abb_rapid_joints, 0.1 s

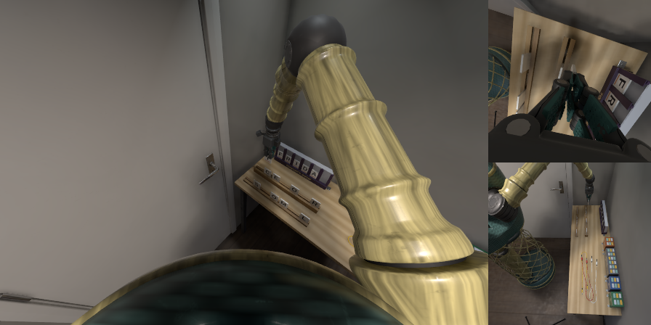R joints 114 -11 -1 80 10 -34 131, 854 -111 959, 1 0 -100, 76 -65 1, 4. Torso joints 845. Base. Head 2 48. Camera 129 3 1692, 67 2 -74, 3 -100 0
MoveAbsJ [114.0,-10.9,-1.4,79.8,10.2,-33.5,131.4], vmax, fine, tool0;
g_MoveTo 4.1;
Set_torso [845.4];
Set_base [0.0,0.0,0.0];
Set_head [2.0,48.0];

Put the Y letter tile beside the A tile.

MoveAbsJ [115.8,-7.4,-2.2,83.3,9.7,-32.4,128.0], vmax, fine, tool0;
g_MoveTo 0.0;
Set_base [0.1,0.0,0.0];
